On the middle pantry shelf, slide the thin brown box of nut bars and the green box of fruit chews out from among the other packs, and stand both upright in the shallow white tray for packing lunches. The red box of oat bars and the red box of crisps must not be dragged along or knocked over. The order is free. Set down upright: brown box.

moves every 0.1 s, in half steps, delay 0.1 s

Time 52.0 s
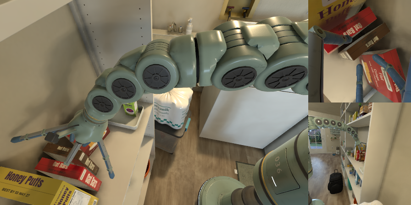C550 R438616299442581491509518598057t500465691i638455666m520528692r479528691l362455666e533536304

R489522502t500505500m497496500r503496500
R483528503t500505500m497496500
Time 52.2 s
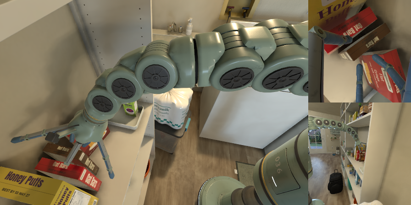C550 R437617299442581490509519598054t500467691i638455666m519527692r480527691l362455666e533537304

R484526502t500505500m497496500r503496500e486540510
R486524503t500503499m498498499
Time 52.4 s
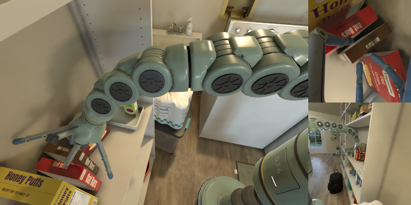C550 R436620299443581489509519598047t500470691i638455666m517524692r482525691l362455666e532541305

R487524505t500509497i497501503m495493498r505493498l505501504
R487522505t500501500i499500500m499499500r501499500l500500499
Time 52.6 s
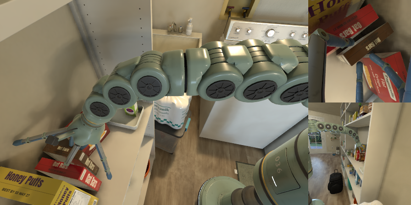C550 R434623300443581489509519598042t500473691i638455666m516522691r484523691l362455666e530545306

R487516505t500505499i498501501m497496499r503496499l502501502
R492512504t500496502i503499497m502503501r498502501l497499497
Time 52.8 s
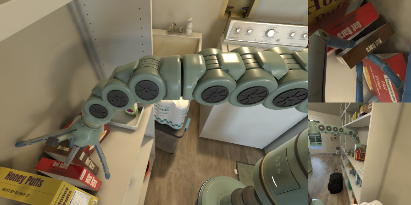C550 R433625300443581489509519598037t500475690i634456669m514520691r485520691l364456667e529549306

Rt500497501i505498495
Ri509497492
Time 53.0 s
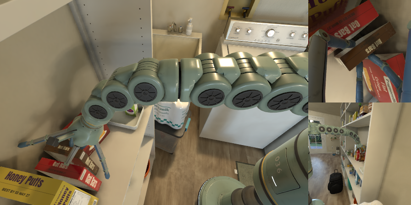C550 R432626301443581489509519598038t500475691i633457671m515520691r485520691l363456667e529551307

Ri505498495
Rt500503500i504499496m499498500r501498500
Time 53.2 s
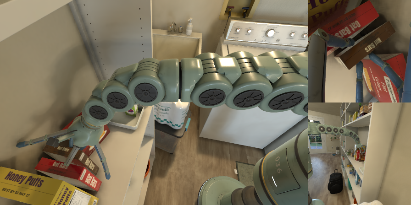C550 R432626301442581489509519598041t500473691i636456668m516522691r484521691l362455665e529551307

Rt500505500m497496500r503496500
Rt500505500
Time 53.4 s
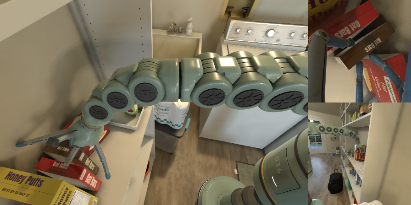C550 R432626301442581489509519598039t500474691i635456668m515521691r485521691l362455665e529551307

Rt500505500m497496500r503496500
Rt500501500m497496500r503496500
Rt500506498m497496499r503497499l500500501
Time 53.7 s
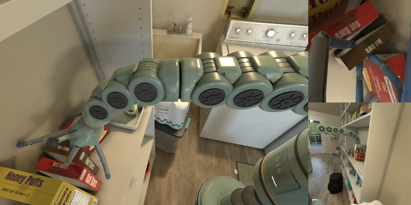C550 R432626301442581489509519598033t500477692i634456669m513518692r487518692l362455665e529551307

Rt500519493i500500499m492488495r508488495l504501504
Rt500531486i496501503m486481490r514481490l509503508
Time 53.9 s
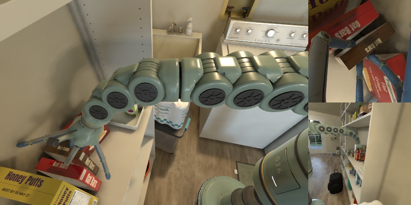C550 R432626301442581489509519598031t500477692i634456670m512517692r488517692l361455665e529551307

Rt500534484i493502506m484478488r516478488l509503508
Rt500534484i494502505m484478488r516477488l509503507
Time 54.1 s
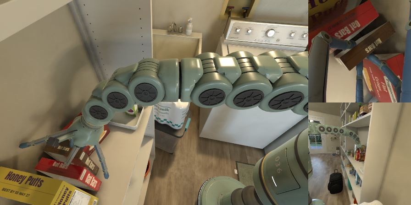C550 R432626301442581490509519598028t500479691i627459676m512516691r488516691l368457671e529551307

Ri496501503l509503507
Ri496501503m485478489r516477489l509503507
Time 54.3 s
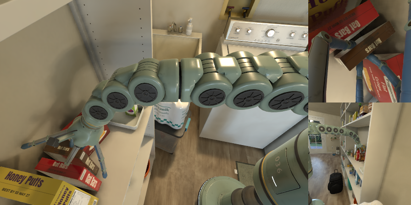C550 R432626301442581490509519598028t500479691i624460678m511516691r489516691l373459675e529551307

R501496498i496501502m485478489r515477489l510503506
R508486496504504505500i497501502m485478489r515477489l510503506e513472492
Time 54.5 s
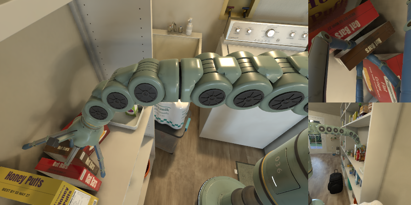C550 R432626301442581490509519598028t500479691i622461680m511516691r489516691l379461680e529551307

R514476493509508511500t500533485i498501501m485478489r515477489l508503505
R527470492512510511500i494502504m486479490r515478489l510503505
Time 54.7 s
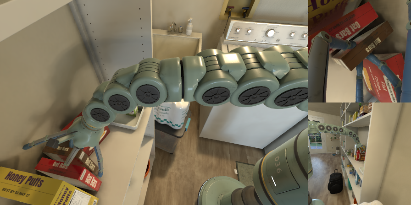C550 R433624300439579494511516598027t500479691i619461681m511515690r489515691l387463684e531545304

R538468490509508508500i495502503m486480490r515478489
R555472487i495502503m487480490r514478489
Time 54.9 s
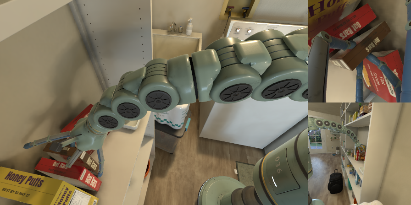C550 R436621299436577498513513598026t500479691i616462683m511515690r489515691l392465687e533541301

R573474489503504499500m487480490r514478489l504501502
R577474501501504498500i497501501m487480490r514478489e561456464
